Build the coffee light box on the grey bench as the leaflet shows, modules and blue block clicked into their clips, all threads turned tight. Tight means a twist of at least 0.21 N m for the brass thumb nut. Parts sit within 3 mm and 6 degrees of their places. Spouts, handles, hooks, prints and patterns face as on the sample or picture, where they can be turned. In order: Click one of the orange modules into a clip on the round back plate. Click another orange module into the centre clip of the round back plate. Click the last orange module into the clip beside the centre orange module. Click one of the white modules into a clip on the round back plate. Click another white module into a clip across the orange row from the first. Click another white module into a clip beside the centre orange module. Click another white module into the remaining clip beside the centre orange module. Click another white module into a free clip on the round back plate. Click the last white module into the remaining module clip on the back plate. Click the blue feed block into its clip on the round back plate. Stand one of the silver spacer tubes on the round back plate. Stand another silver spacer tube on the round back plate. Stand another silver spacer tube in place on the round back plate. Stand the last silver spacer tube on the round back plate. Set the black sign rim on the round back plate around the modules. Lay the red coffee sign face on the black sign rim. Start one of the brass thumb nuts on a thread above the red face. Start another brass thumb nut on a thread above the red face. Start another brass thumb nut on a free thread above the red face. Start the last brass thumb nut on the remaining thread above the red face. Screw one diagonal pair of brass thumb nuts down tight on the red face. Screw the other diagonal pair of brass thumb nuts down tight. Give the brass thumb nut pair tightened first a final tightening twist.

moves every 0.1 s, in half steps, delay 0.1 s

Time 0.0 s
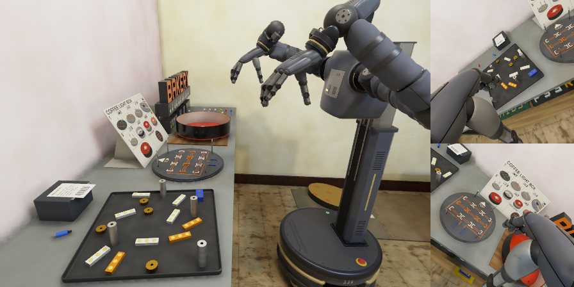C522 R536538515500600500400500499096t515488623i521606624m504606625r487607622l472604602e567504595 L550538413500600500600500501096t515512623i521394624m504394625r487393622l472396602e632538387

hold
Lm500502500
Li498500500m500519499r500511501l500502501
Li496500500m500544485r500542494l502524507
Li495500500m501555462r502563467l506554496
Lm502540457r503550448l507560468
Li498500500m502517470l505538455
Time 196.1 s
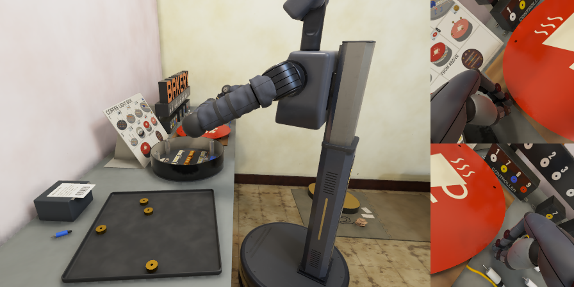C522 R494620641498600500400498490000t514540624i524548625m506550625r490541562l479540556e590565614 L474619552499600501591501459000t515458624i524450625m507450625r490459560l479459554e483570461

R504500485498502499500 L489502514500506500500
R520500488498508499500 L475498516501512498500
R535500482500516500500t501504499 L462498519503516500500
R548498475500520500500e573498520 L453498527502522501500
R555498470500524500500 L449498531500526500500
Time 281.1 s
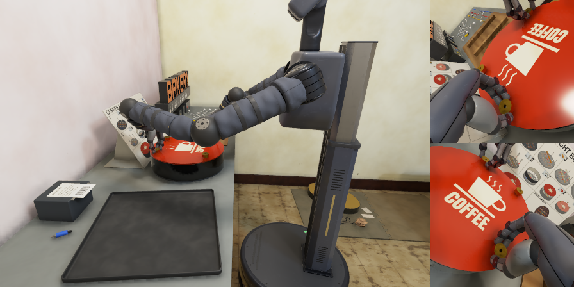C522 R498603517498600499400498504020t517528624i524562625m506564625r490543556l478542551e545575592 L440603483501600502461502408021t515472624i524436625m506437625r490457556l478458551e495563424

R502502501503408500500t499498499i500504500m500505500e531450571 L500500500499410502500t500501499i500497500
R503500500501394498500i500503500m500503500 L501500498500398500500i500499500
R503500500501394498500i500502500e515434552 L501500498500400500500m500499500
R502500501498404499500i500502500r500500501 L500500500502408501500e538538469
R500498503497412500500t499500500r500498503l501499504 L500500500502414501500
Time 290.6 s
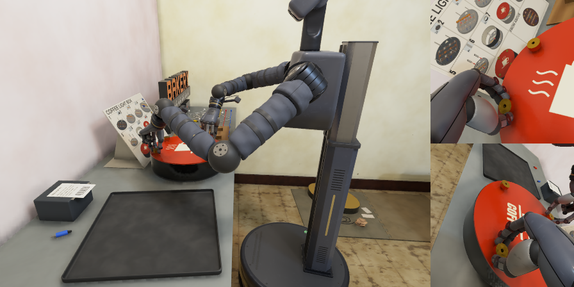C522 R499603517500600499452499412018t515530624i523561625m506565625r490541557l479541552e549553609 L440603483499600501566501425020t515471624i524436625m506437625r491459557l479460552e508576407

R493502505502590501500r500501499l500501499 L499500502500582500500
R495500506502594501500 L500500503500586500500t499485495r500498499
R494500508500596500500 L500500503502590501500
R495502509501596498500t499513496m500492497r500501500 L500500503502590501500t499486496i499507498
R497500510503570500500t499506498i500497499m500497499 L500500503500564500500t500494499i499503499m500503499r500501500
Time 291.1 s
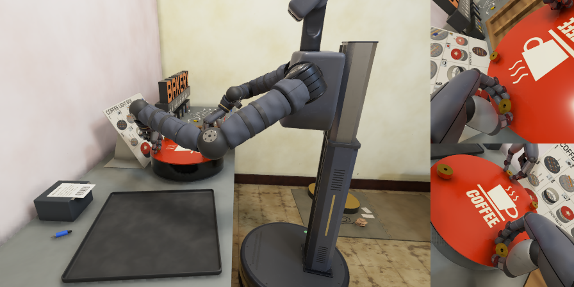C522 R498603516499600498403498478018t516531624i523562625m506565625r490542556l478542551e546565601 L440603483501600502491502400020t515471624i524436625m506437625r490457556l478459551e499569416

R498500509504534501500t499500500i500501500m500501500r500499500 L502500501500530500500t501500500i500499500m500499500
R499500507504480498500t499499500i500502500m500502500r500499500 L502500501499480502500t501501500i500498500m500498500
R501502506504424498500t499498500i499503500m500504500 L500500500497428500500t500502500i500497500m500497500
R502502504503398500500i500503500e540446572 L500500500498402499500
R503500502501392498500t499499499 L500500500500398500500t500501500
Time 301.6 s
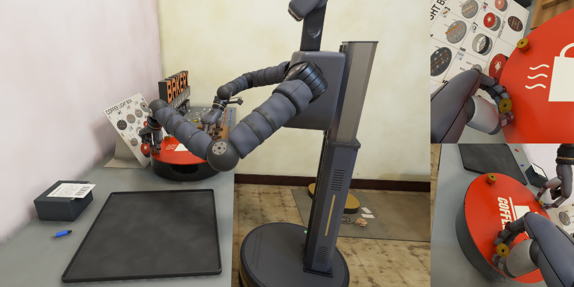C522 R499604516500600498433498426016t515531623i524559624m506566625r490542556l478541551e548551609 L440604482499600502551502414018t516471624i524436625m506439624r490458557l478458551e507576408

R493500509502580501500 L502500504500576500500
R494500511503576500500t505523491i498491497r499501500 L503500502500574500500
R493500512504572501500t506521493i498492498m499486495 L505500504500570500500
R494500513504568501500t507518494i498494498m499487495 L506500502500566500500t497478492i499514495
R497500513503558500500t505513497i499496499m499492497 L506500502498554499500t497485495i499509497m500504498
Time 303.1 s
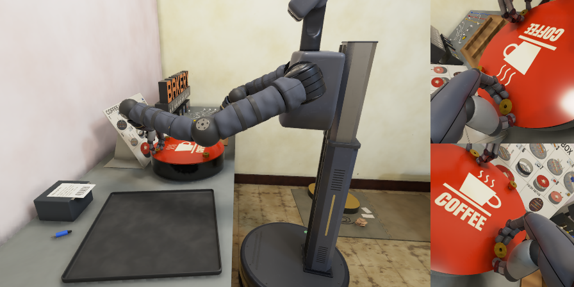C522 R498604518498600500401498514027t512525623i524565624m507570625r490543556l478542551e540566593 L440604483501600502460502408027t518475624i523431625m506435624r490457556l478458551e495564425

Li501500500r500502506l500501503
L500500500t499500500r500501505l500500502
Rt501497501i500505501m499503501r500499502l500499501 Lt499503500i500497500m500496500r500501504l500500502
R500496500t502496501i499507501m499502500r501498506l501498505 L500496500
R500490500t502497501r500499504l500499504e494488501 L500490500r500500502l501500502
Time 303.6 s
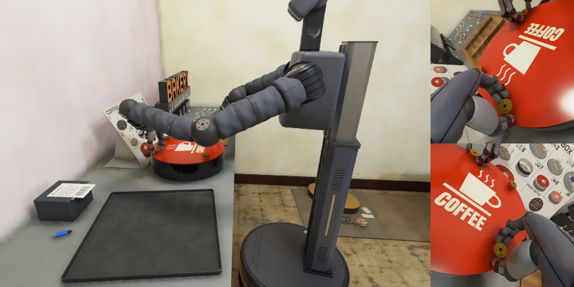C522 R498604518499600500401499514029t512525623i524566625m507570625r490543556l478541551e540566593 L440604483501600502460502408030t515476624i524431625m506431625r490460564l478461556e495564425

R500484500r500497504l501498504 L500484500i500499500r500500501
R499476504500496500500r500498504l501498503 L504476501500498500500l500500502
R493460515500482500500i501500500l501499503 L517460508500486500500l500500502
R484456530500466500500 L532456515500470500500
R474474548501448498500r500501501 L551472525500452500500
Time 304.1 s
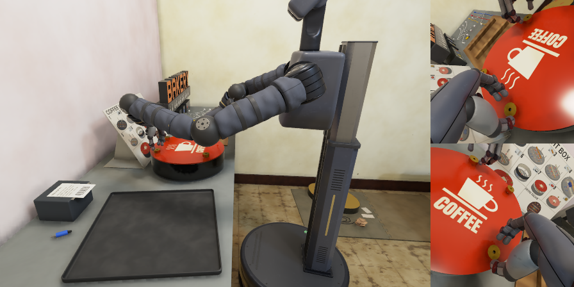C522 R497598519499600500400499508035t514522624i523572625m506572625r490539564l479538558e540561596 L442598484501600502464502407035t515478624i523428625m506428625r490460566l478461559e495564423

R469492562501434498500t501500500r500501501l500500501 L568492534498438499500
R465500567500430500500r500501501 L574500536498430499500
R463500565497430500500r500500501 L574500536500430500500
R466500562497434500500r500500501e539456538 L571500533503436500500
R467498561499438502500e520458523 L566498532503440500500
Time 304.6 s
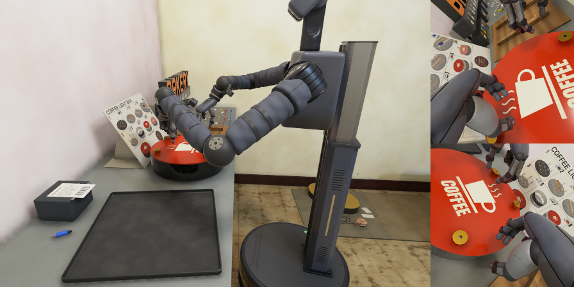C522 R489595535500600500413500450035t515522624i524572625m506572625r490540565l478539559e555551614 L459594492500600500521500402035t515478624i523428625m506428625r490460566l479461560e506574409

R465500559499438502500e507482508 L565500531501440498500
R467500558500438500500 L563500533500438497500
R467502561500436500500 L567500535498436499500
R466502562500430500500 L569500535500434500500
R467500561500430500500 L566500532500436500500
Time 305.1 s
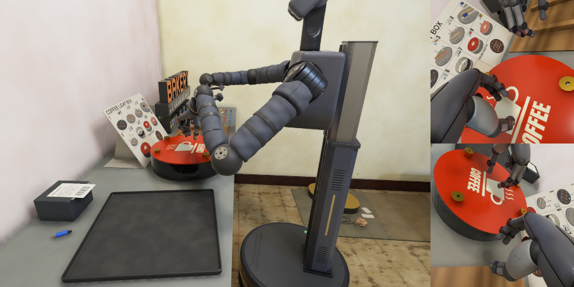C522 R479594551500600499456499410035t515522624i524572625m506572625r490540566l478538559e555546615 L477594501499600501572501430035t515478624i523428625m506428625r490460566l479461560e510583413

R469498555500436500500 L560500530500440500500
R476500543499450502500 L547500525498452499500
R485500529500468503500 L530500516498470499500
R490500515502482501500 L517500508498484499500
R496498505
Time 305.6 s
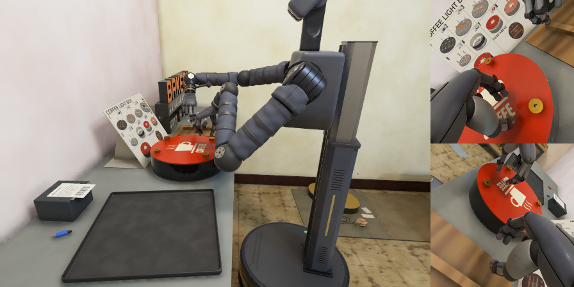C522 R472594565500600498506498400035t515522624i524572625m506572625r490540566l478538559e543547606 L492594508498600501596502472035t515478624i523428625m506428625r490460566l479461560e512590433

hold
hold
hold
B500500505
B500500518
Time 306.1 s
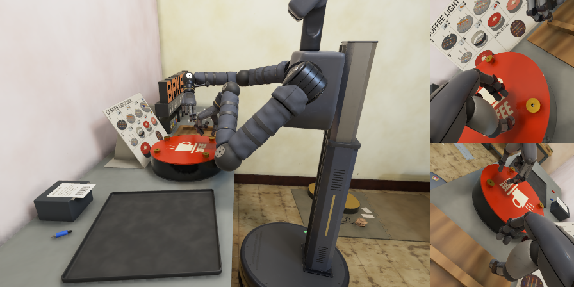C522 R471594565500600498509498400035t515522624i524572625m506572625r490540566l478538559e542547604 L493594509499600501597501475035t515478624i523428625m506428625r490460566l479461560e513590434

B500500535
R498500496 L498500496 B500500551
R498500493 L499500494 B500500561
B500500565
B500500563
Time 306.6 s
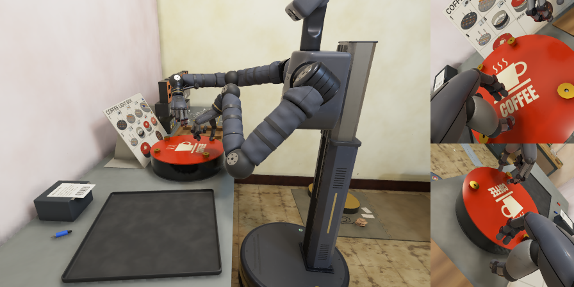C522 R460594541500600498526498404035t515522624i524572625m506572625r490540566l478538559e525547594 L490594489499600501600501491035t515478624i523428625m506428625r490460566l479461560e521590422

B500500557
B500500546
B500500532
R500500503 B500500515
R501500506 L499498504499500502500
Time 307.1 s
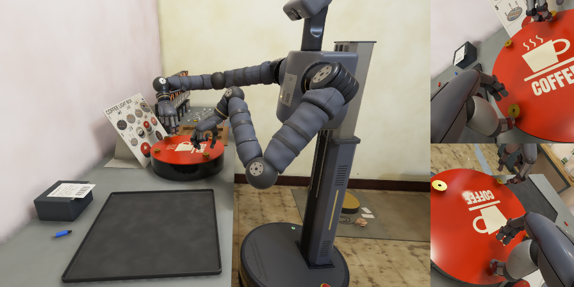C522 R452594515501600499543498410035t515522624i524572625m506572625r490540566l478538559e505547577 L492594470499600501600501509035t515478624i523428625m506428625r490460566l479461560e536590407

hold
L500500503
hold
hold
hold
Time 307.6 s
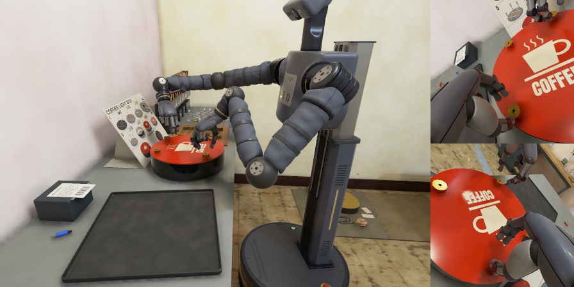C522 R452594516501600498543498410035t515522624i524572625m506572625r490540566l478538559e505547577 L492594470498600500600502509035t515478624i523428625m506428625r490460566l479461560e536590407

hold
R493500502500498500500 L502500501500494500500e483482489
R483500502500494500500 L502502501500488500500e471464479
R469502504500492500500 L498506499500488500500e475464480
R465508505500490500500 L498508499500492500500e483476486
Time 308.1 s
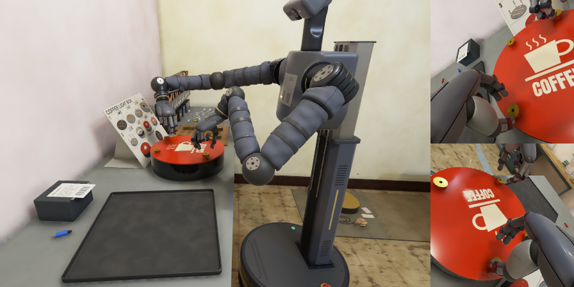C522 R450594517501600498545498411035t515522624i524572625m506572625r490540566l478538559e504547575 L492595471498600500599502515035t515478624i523428625m506428625r490460566l479461560e533586405

R476514504500492500500 L501512498500494500500e493490492
R489514501502496501500 L501512498500496500500
R496508502502498501500 L502508501
hold
R500500500
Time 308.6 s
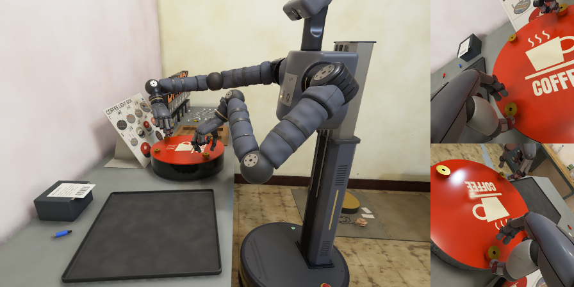C522 R445597517501600499550498413035t515522624i524572625m506572625r490540566l478538559e501546567 L492597470498600500598502519035t515478624i523428625m506428625r490460566l479461560e531584403

hold
R500502500t500503500i500497500m500497500 L500500500t500497500i500503500m500503500
R503508500t500505500i499497500m500498500l500501500 L501508498500498500500t500495499i500502500m500502500l500500499
R503518500t500503500i500498500m500498500 L500518497t500497500i500502500m500502500l501500500
R503522500t500505499i500497499m500497499r500500499 L500522497t500495499i500502499m500502499l500500499
R501520498t500499500i500499500m500499500r499500500 L501520498t500501500i501500500m501500500l500500501
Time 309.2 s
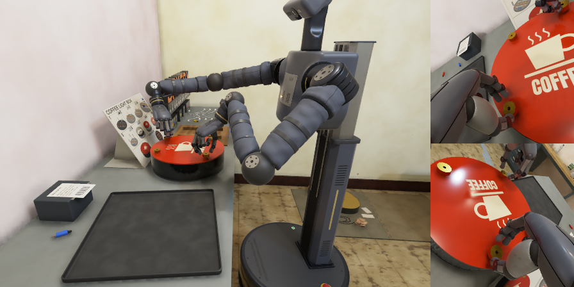C522 R445600517501600499550499413029t515526624i524569625m506569625r490540566l478539559e501547567 L492600470498600500598502520029t515475624i523431625m506431625r490460566l479461559e532584403

R500512500r499500500 L500512500t500495499i500503500m500503500r500500499l500500499
R501506498r500500501 Lt501494499r500500497l500500498
Ri500501500 Lt501492498i499503499m500503499l501500497
R500500500i500496500m500496500 Lt500502500i500503500m500503500r500500501l500500501
Ri500495500 L498500499i500503501m500504501
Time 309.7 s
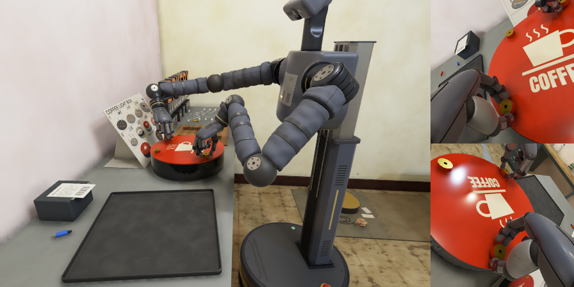C522 R446602517500600499550499413030t515524624i524568625m506568625r490540566l478539559e501549566 L492602470498600500598502519024t515473624i523434625m506434624r490460563l479461557e533585402

Ri500495500m500495500 Ll500500502
Rt500503500i500500499m500500499r500500499 Lt500498500i500499500m500499500
Rt501510498i499497499m500497499r500500498l501500499 Lt501490498i500502498m500501498r500500498l501500499
Rt501514497i499496499m500496498r500500497l501500497 Lt502484497i499505498m500504497r500500497l501500497
Rt501508499i500498500m500498500r500500497 Lt502484496i499506498m500506498
Rt501509498i500498499m500497499r500500497l501500497 Lt502484496i499507498r500500497l501500497
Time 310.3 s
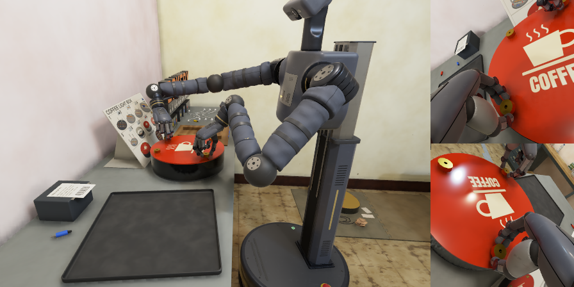C522 R445602518500600499550499413022t515527624i523563625m506564625r490540565l479539558e501549566 L492602470498600500598502519021t515473624i523437625m506437624r490460564l479461558e534586402

Rt501510498i500497499m500496499r500500497 Lm500506498r500500497
Rt501512497i499496499m500495498r500500497l500500498 Ll500500498
Rt501514496i499495499m499494498r500500497l500500498 Lt502484496r500500497l500500498
R501500498500506500500t502517495i499494498m499493497l500500498 L498500499500508500500l500500498
R501500498500542500500r500501497l500501498 L497500500500544500500
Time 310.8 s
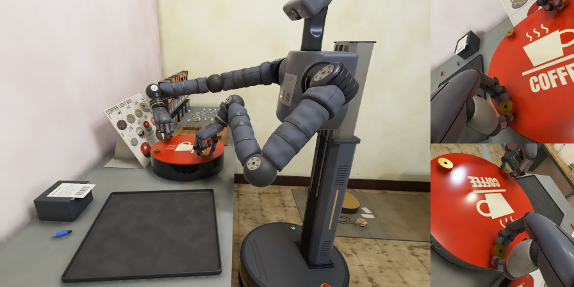C522 R445602517501600499549499413021t515527624i523562625m506563625r490540560l479540554e501549566 L492602470498600500598502519020t515473624i523437625m506438624r490460559l479461554e534586402

R498500499500582500500l500501498 L499500502500582500500r500499498l500499498
R498500499500598500500m500495498e551504599 L499500502500598500500e521454409
R498498499499598502500r500501499l500501499 L499500502500598500500
R500498500497590500500 L500500503503590500500m500504499r499499499l500499499
R498498499497580500500 L500500503503580500500
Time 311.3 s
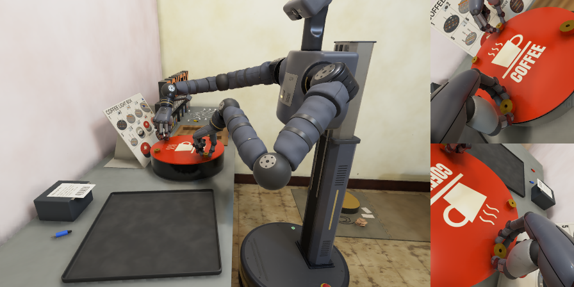C522 R445602517499600500475499403020t515528624i523563625m506563624r490541557l478541551e511550586 L492602470499600499583501445020t516472624i523437625m506439624r490459557l479460552e537577384

R498498499499574502500t501515496m500494498r499501499 L500500503503574500500
R498498499499574502500 L502500501503574500500r500498499l500499500
R498500499498574499500 L502500501502574501500
R499500502498576499500 L502500501500576500500
R499500502500584500500 L503500502500582500500t500487496
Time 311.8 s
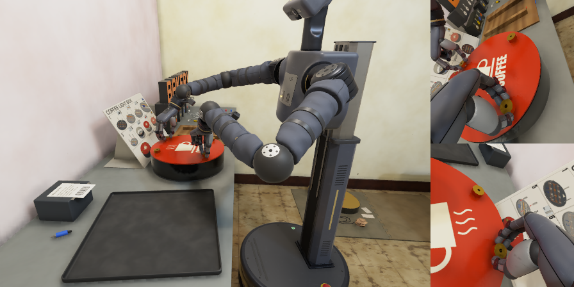C522 R445602517499600499418498443020t514528624i523563625m506564625r490542556l478541551e516547594 L492602470499600501526501404020t516472624i523436625m506439624r490457556l478458551e536568378

R497500500500590500500 L503500502500588500500t499490498i500505499m500503499
R497500500500596500500 L503500502500594500500
R498500503500602500500 L504500501500600500500
R498500503501604498500e458518421 L503500500500604500500t501488497
R500500503501598498500t502511497i499495499m500495498r500501500 L503500500500598500500t501491498i499504499
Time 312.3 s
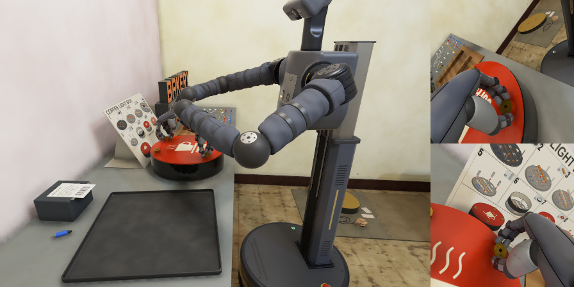C522 R445603517498600500404498529020t514528624i524563625m506564625r490542556l478541551e510553584 L492602471500600501442501419020t514473624i524437625m506438625r490457556l478458551e525564390

R500500503503564500500t501504499i500498499m500498499 L503500500500564500500t501497500i500501500m500501500
R500500503501522498500t500499500i500501500m500501500r500499500 L503500500498520499500t500501500i500499500m500499500
R502498501501466498500t500498500i500503500m500503500r500499500 L503500500497462500500t500502500i500498500m500498500
R502500501501418498500m500503500e528480571 L500502500499416502500t500503500i500497500m500497500
R503500500500398500500i500502500 L498500499502398501500i500497500
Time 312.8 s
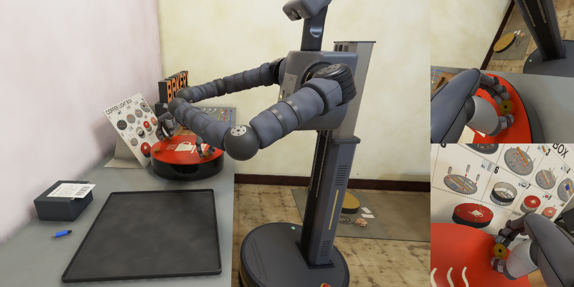C522 R445603517499600501411499545025t515526624i524565625m506566625r490541556l478541551e506555575 L492602471501600500429501430025t514475625i524435625m506436625r490457556l478458551e519563398

R503498500500396500500 L498498499502396501500t500501500
R501500498500402500500e535478559 L498498499500402500500t500499500i500499500m500497500r500501502l500501501e549504435
R501500498497408500500m500501500r500500501l500499501e525468546 L498498499502410501500i500499500m500497500r500500504l500500503
R500500500497416500500i500501500r500499502l501498503 L500500500502418501500i500499500r500501504l500501503
R500498500498422499500i500502500r500499506l501498505 L501500498503424500500r500503504l501502506e537534486
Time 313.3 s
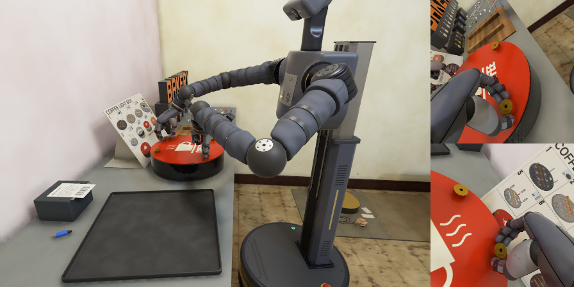C522 R445603517499600500410499456027t515525624i524566625m506568625r490541557l478541552e515548592 L492602471499600501513501401028t515476625i524432625m506432625r490457559l478459553e532566380

R500498500500426500500i500502501m500501501r500499504l500500504 L500498500503426500500i500499500m500499500r500502504
R500498500499428502500r500500503l500500503 L498500499500426500500r500502504l500500503
R500500500497426500500r500500502 L498500499498426499500r500500502l500500502
R502500501498424499500r500500502l500500502 L500500500500424500500r500500502
R502500501500414500500r500500502 L500500500499414502500r500500502
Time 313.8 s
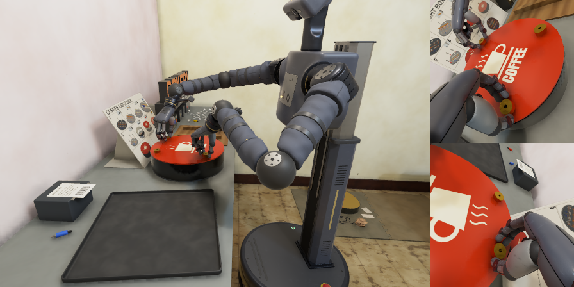C522 R445603517500600499460499408029t515525624i524569626m506569626r490540563l478539557e514547591 L492602470499600501574501433029t515475625i524431625m506431625r490460564l478460559e539573380

R500500500500402500500t500502501i500496500m500496500r500500503l501500502 L501502498498404499500t500496500i500502500m500503500r500500502l501500501e481540566
R501502498500396500500t500504501i500494500m500494500 L498502499500398500500t500494500i500504500m500504500
R501500498499400502500t500505500 L498500499499400502500m500504500e471534594
R501498498499436502500i500498499m500499499 L502500501498434499500t501499499i500504500m500504500
R500498500500476500500t500511497i499497499m500497498r500500498l500500499 L500500503498476499500t502495499i499500500m499500500
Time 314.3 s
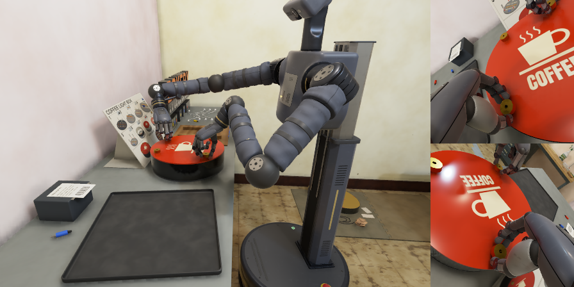C522 R446602517501600498546497411023t516526625i524563626m506564626r490540566l479539559e503549570 L492602470498600501599502515024t513474625i524435625m506435625r490460566l479461560e534584398

Rt501517495i499495498m500495497r500500497l500500497 L500500500t502489497i499502499m500502499r500499498l500500498
Rt501517494i499494498m500494497 Lt502482495i499505498m500505497r500500497
R500498497502504501500t500518495i499493498m500492497r500500497l501500497 L498500499499506502500t502481495i499507498m500506497r500500497l501500497
R500498497503540502500r500500497 L498498499500540500500r500500497
R500498497504580501500l501501498 L497498500500580500500r500500497l501500498
